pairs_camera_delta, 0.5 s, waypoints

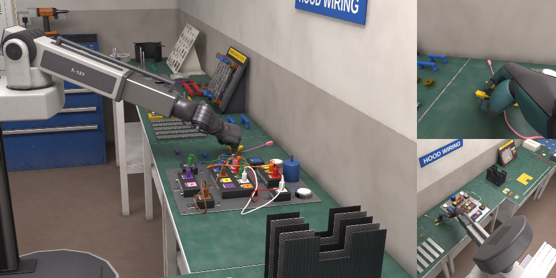R 73 10 1943, -8 52 85, 99 -5 12, 9, tips 15 27 122, 15 67 123, 7 36 87, -9 32 78, -18 32 70. Base. Camera 678, 0 -95 -33

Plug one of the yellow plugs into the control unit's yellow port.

position x=+5 y=+18 z=+14 rotation rx=-0.1 ry=+2.0 rz=+0.6 grip=-1 thumb thumb_x=+0 thumb_y=+0 thumb_z=+0 index index_x=+0 index_y=+0 index_z=+0 middle middle_x=+0 middle_y=+0 middle_z=+0 ring ring_x=+0 ring_y=+0 ring_z=+0 little little_x=+1 little_y=+0 little_z=+0 | base forward=+0 left=+0 turn_left=+0.0
